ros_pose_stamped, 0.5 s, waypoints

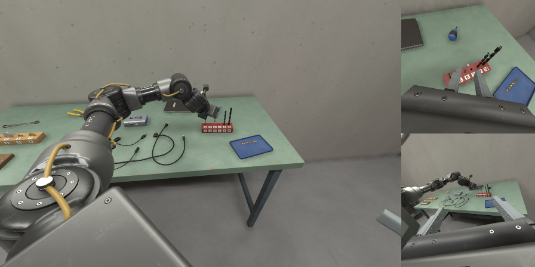R 421 -112 304, 30 95 -7, 95 -30 -9, 110. L 675 440 117, 72 7 -69, 10 -99 0, 30. Camera 116 54 551, 59 49 -64, 64 -77 0
right_pose: {position: {x: 0.4208, y: -0.1119, z: 0.3040}, orientation: {x: -0.608, y: -0.407, z: -0.532, w: 0.427}}
right_gripper: {position: 0.1100}
left_pose: {position: {x: 0.6747, y: 0.4397, z: 0.1172}, orientation: {x: -0.917, y: -0.047, z: -0.396, w: 0.019}}
left_gripper: {position: 0.0299}

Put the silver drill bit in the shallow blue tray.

right_pose: {position: {x: 0.4207, y: -0.1118, z: 0.3041}, orientation: {x: -0.607, y: -0.407, z: -0.532, w: 0.427}}
left_pose: {position: {x: 0.7002, y: 0.4443, z: 0.0828}, orientation: {x: -0.916, y: -0.046, z: -0.398, w: 0.019}}
